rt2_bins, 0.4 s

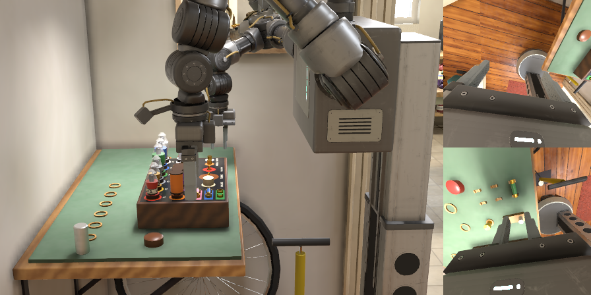R 337 -503 91, 0 1 -100, -100 1 0, 30. L 388 358 274, 0 0 -100, 0 -100 0, 110. Base. Camera 336 1381 644, 0 -96 -29, -100 1 -2

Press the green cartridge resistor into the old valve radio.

0 125 97 101 128 128 128 185 128 128 128 128 128 128 0 128 128 128
